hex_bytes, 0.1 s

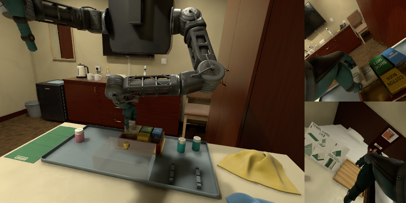R -278 -9 294, 0 100 0, -20 0 -98, 96, tips 15 -12 123, 21 106 124, 4 106 125, -13 107 122. L -94 314 652, 0 100 1, -22 1 -97, 50, tips 15 -15 124, 24 -80 125, 6 -79 125, -10 -42 56. Camera 1204, 1 30 96, 100 -4 0

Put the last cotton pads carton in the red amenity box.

8008008008008008000008008008008008008008008008008008008008017FF81F800800800A24800800800800800800800800800800800800
